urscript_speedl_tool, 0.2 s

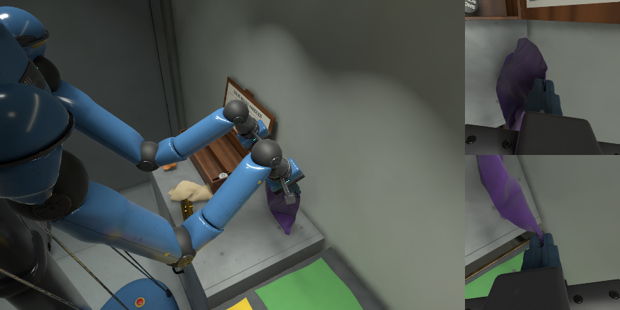R 187 643 593, 47 85 26, 81 -52 26, 5. L 115 643 782, 47 85 26, 82 -52 22, 2. Base. Camera 880, 0 65 76, 100 0 0

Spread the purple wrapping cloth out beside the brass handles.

speedl(in_tool([0.024, 0.121, -0.009, -0.09, 0.07, -0.44]), a=5) # right
rq_move(255) # right
speedl(in_tool([0.031, 0.055, -0.051, -0.13, 0.04, -0.53]), a=5) # left
rq_move(255) # left
set_base([0.000, 0.000, 0.00])
